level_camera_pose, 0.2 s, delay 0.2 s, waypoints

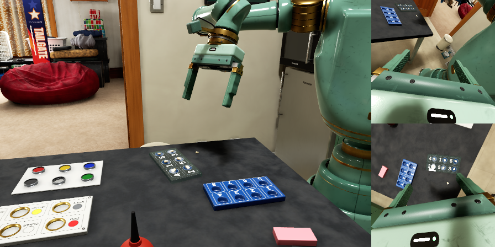R 47 155 610, -27 90 -33, -71 4 70, 110. L 537 88 512, -70 48 53, 45 -28 85, 110. Camera 319, 0 34 94, 100 0 0
R512539402473590467429504570110 L634522378430548553545472585110

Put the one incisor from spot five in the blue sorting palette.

R504539408463588471438500579110
